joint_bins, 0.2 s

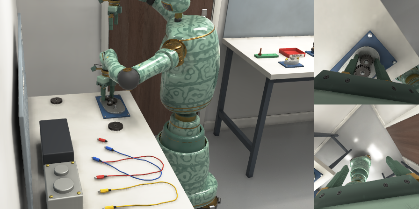R joints 126 46 -94 97 156 -128 98, 493 -242 248, 0 0 -100, 0 -100 0, 110. L joints 89 65 -86 130 115 -107 67, 393 268 30, 1 1 -100, -52 -85 -1, 46. Torso joints 265. Base. Camera -62 2043 948, 10 -88 -46, -99 -15 7

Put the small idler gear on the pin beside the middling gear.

128 128 128 128 128 128 128 255 128 128 128 128 128 128 128 120 128 128 128 128
